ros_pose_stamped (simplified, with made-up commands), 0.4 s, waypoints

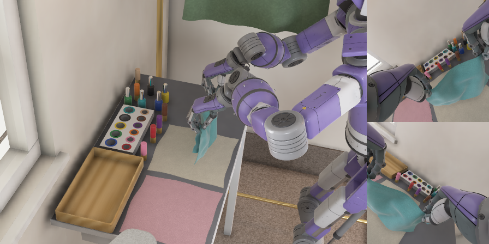R 464 16 168, 0 0 -100, 100 1 0, 0, tips 16 38 126, 23 51 126, 4 52 126, -13 47 122. L 450 193 175, 0 0 -100, -100 -1 0, 0, tips 15 -49 122, 21 -62 125, 4 -66 125, -12 -61 122. Base. Camera 205 1520 1281, 18 -76 -63, -96 -26 4
right_pose: {position: {x: 0.4637, y: 0.0159, z: 0.1683}, orientation: {x: -0.704, y: -0.710, z: 0.001, w: 0.001}}
right_gripper: {position: 0.0000}
right_thumb: {thumb_x: 0.0163, thumb_y: 0.0378, thumb_z: 0.1257}
right_index: {index_x: 0.0227, index_y: 0.0513, index_z: 0.1260}
right_middle: {middle_x: 0.0042, middle_y: 0.0525, middle_z: 0.1264}
right_ring: {ring_x: -0.0128, ring_y: 0.0473, ring_z: 0.1219}
left_pose: {position: {x: 0.4504, y: 0.1932, z: 0.1748}, orientation: {x: 0.710, y: -0.704, z: 0.001, w: 0.002}}
left_gripper: {position: 0.0001}
left_thumb: {thumb_x: 0.0149, thumb_y: -0.0491, thumb_z: 0.1217}
left_index: {index_x: 0.0213, index_y: -0.0622, index_z: 0.1249}
left_middle: {middle_x: 0.0038, middle_y: -0.0662, middle_z: 0.1246}
left_ring: {ring_x: -0.0125, ring_y: -0.0614, ring_z: 0.1218}
base: {forward: 0.0000, left: 0.0000, turn_left: 0.000}

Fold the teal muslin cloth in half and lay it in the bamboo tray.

right_pose: {position: {x: 0.4624, y: 0.0263, z: 0.1685}, orientation: {x: -0.704, y: -0.710, z: 0.000, w: 0.002}}
right_thumb: {thumb_x: 0.0165, thumb_y: 0.0595, thumb_z: 0.1175}
right_index: {index_x: 0.0201, index_y: 0.0391, index_z: 0.1214}
right_middle: {middle_x: 0.0047, middle_y: 0.0444, middle_z: 0.1223}
right_ring: {ring_x: -0.0128, ring_y: 0.0480, ring_z: 0.1219}
left_pose: {position: {x: 0.4490, y: 0.2043, z: 0.1743}, orientation: {x: 0.710, y: -0.704, z: 0.000, w: 0.002}}
left_gripper: {position: 0.0000}
left_thumb: {thumb_x: 0.0171, thumb_y: -0.0573, thumb_z: 0.1183}
left_index: {index_x: 0.0206, index_y: -0.0539, index_z: 0.1222}
left_middle: {middle_x: 0.0040, middle_y: -0.0647, middle_z: 0.1242}
left_ring: {ring_x: -0.0125, ring_y: -0.0622, ring_z: 0.1218}
base: {forward: 0.0001, left: 0.0000, turn_left: 0.000}
